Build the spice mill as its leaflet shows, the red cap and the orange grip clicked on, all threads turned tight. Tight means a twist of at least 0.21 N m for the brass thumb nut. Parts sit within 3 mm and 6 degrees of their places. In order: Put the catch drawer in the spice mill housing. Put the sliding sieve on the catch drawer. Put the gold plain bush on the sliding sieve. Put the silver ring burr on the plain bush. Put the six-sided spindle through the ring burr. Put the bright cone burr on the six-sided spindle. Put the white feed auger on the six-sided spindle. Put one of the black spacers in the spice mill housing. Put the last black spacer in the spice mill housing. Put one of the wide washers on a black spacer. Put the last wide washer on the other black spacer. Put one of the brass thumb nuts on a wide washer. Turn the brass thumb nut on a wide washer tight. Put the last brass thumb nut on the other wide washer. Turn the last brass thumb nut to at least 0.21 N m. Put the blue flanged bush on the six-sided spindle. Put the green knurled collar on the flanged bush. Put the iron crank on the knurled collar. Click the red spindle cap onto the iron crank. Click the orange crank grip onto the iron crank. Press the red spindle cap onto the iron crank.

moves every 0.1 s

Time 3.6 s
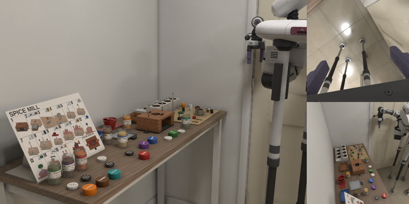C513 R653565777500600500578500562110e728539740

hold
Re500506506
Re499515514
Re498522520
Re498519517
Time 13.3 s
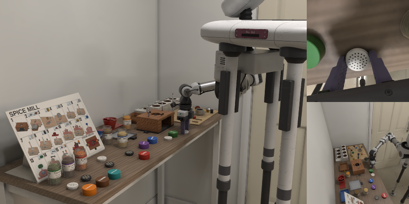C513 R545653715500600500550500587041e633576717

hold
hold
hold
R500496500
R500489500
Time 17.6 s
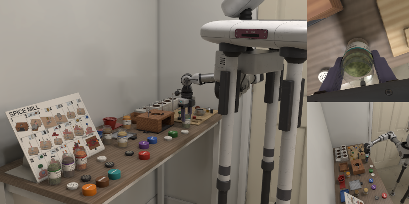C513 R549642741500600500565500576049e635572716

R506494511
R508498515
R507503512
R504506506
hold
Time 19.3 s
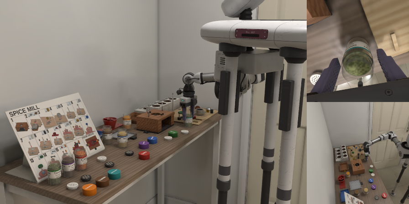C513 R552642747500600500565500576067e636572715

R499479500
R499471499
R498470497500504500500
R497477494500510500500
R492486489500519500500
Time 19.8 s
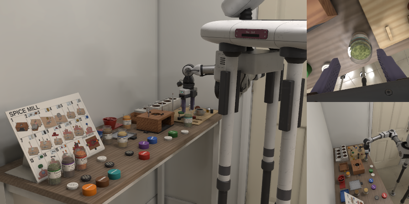C513 R551629745500600500571500570067e636565714

R487492484500529500500
R484494479500537500464e490495505
R483495476500542500500e490494505
R482495475499544500500e489490505
R482495475499545500500e487487505
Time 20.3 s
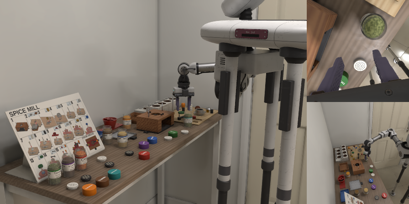C513 R543626734500600500600500510046e632561716

R482495476500544500500e487488505
R483496477500542500500
R485496481500535500500
R489497486500525500500
R494498491500515500500
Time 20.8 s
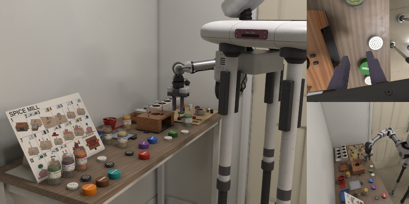C513 R536624725500600501588500452031e625556718

hold
hold
hold
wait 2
R500501501
hold
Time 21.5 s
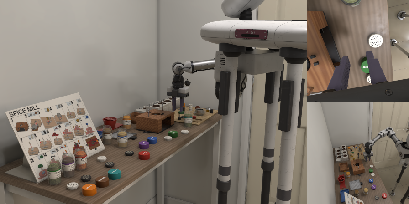C513 R535624724500600501586500450031e625555719

hold
hold
R493500504500505500500
R484500509500511500500
R471500517499519500500
R462500524499526500500
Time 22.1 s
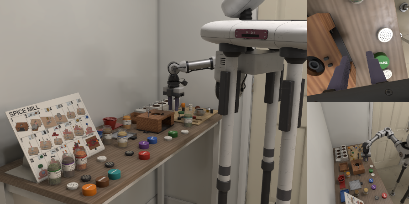C513 R528624729500600500576499434031e619555721

R454499529500531500500
R451499530501533500500
R449499531501534500500
R449500531501534501500
R449500531500534501500
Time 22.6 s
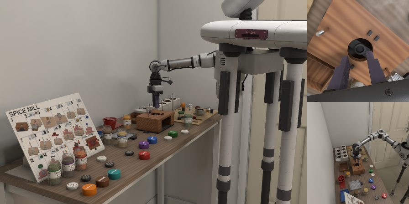C513 R503624745500600500527500404031e593555727

R449500531500534501500
R449499531501534500500
R449500531501534500500
R449500531501533500500
R453503529501531501500
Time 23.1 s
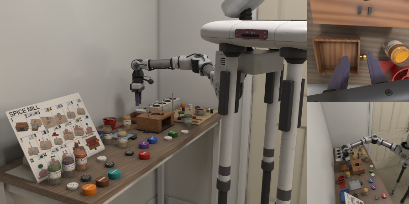C513 R480624759500600499475499403031e564559726

R462511523501525501500
R474520516501518500500
R486524509501509500500
R495522504
R500514502
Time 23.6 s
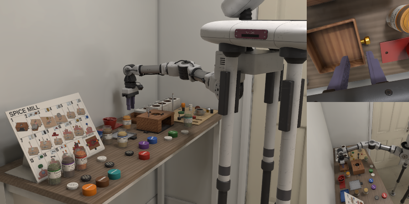C513 R469633766500600500450500413031e547568721

hold
hold
hold
R497507501500500500490
R493515501
R490524501
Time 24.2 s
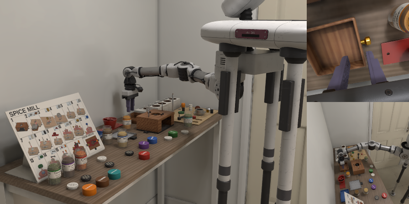C513 R468637767500600500450500413031e545570721

R490527501500499500500
R493527501
R496523500
R498519500
R499517500
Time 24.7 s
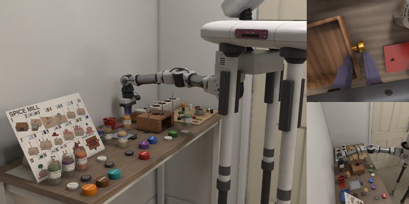C513 R465648767500600500451500413021e539578718

R500512500
hold
hold
R500499499500500500479
hold
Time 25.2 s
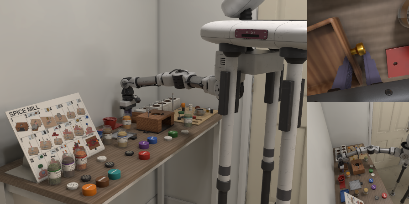C513 R465651767500600500451500413021e539579718

hold
hold
hold
hold
R500499501
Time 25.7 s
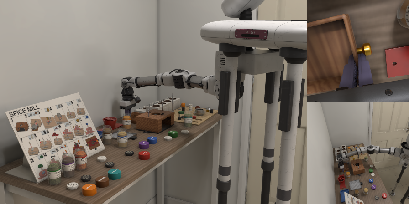C513 R464651767500600500451500413005e539579718

R500492501
R500481500
R500465500
R501452500
R502445500
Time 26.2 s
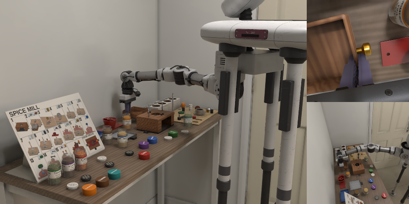C513 R464639767500600500451500413005e540573718

R503445498500498500500
R510456493500494500500
R520470487500490499500
R530483481499485499500
R535489477499481500500
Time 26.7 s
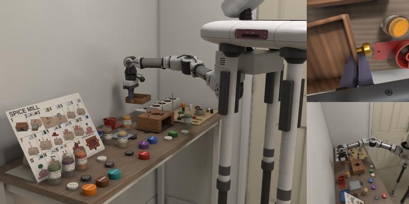C513 R471620762500600500463500407005e553560723

R539492474499480500500
R540492473499479500500
R540492473498479500500
R540494474498479499500
R540496474499479499500
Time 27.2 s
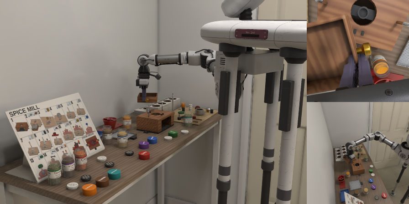C513 R491616749500600499498499400005e578553727

R540497474499479499500
R540498474499479500500
R539498474499479500500
R539499474499479500500
R539499474499479499500
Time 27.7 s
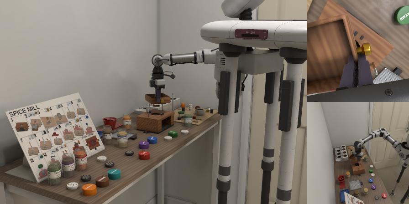C513 R511615736501600498534498406005e599551725

R540500474499479499500
R540501474499479499500
R540506474499479500500
R539511474499479500500
R539515474499479499500
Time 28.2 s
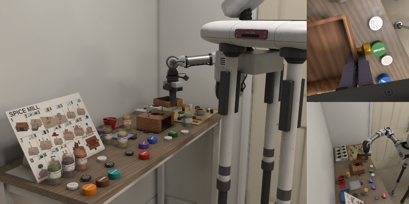C513 R530617723502600498565497424005e619552720

R539517474499480499500
R536517476499481499500
R531518480499484499500
R521525486498489496500
R511533492497495493500
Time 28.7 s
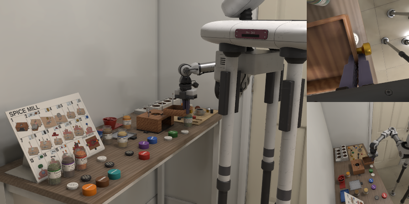C513 R547627712506600497584494447005e633558714

R501536497496499491500
R497534501496501491500
R495526502497502493500
R495518502498502495500
R496509501
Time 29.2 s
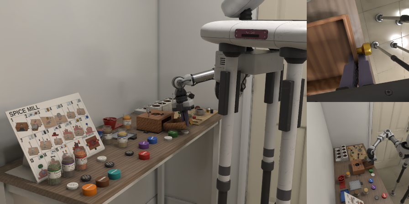C513 R546642711519598490582479447005e622563721

hold
hold
hold
hold
hold
R499501501
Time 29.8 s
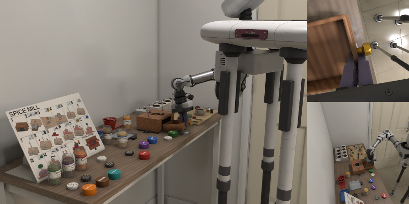C513 R546643711520598490582478447005e621564722

R497503502500499500500
R496502503
R496501502
R496500499
R497500496
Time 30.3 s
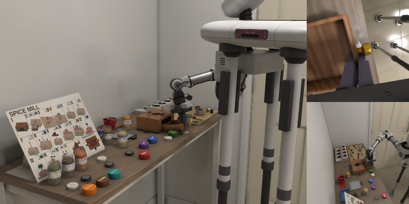C513 R544644712520597490582478447005e620564723

R497499498500498501500
R498499502500495501500
R499498504500494501500
R499497503
R498495501
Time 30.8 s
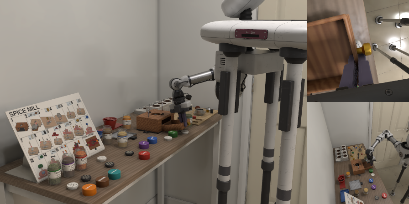C513 R544643713521597491584478450005e619564723

R498494501
R499496501501499502500
R498499501502499503500
R496502501503499505500
R496504502503499505500
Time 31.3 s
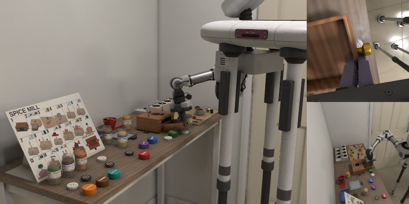C513 R543643714517598492584481450005e620564722

R496504502503499505500
R496504501504499505500
R497505501504499505500
R497505501503498505500
R497504501503499504500
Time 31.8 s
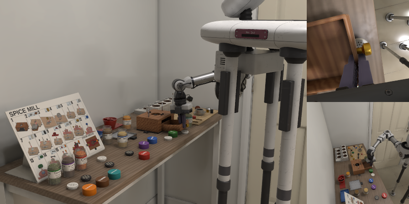C513 R542646714510599496586489450005e623566721

R498502500502499502500
hold
hold
R496502503501498502500
R492504506502498503500
R489505508502498503500
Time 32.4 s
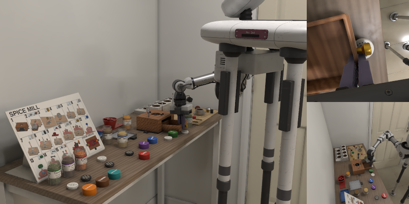C513 R540647716507600498586493450005e623567721

R487504508502499503500
R485505508502500504500
R484505509503500504500
R483503509
R482501510501499501500
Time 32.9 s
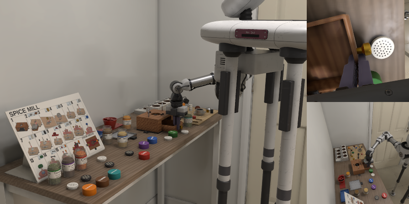C513 R533649720502600501587499450005e620570723

R480500511
R480500511
R482500509
R485500508501500501500
hold
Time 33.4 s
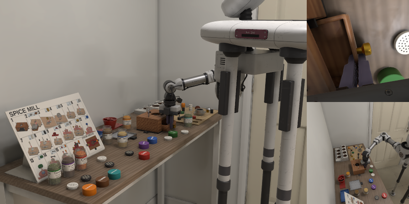C513 R524649725501600502587500450005e611571726

R496500502
hold
hold
R500500500500499500500
hold
hold
R500500499500500500511
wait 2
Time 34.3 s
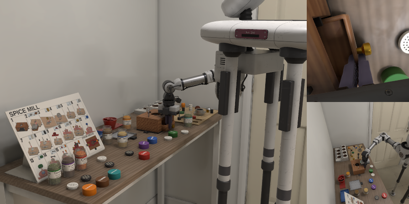C513 R523649726501600502586500450005e611571727

R500500500500499500500
hold
hold
R500495500
R501487500
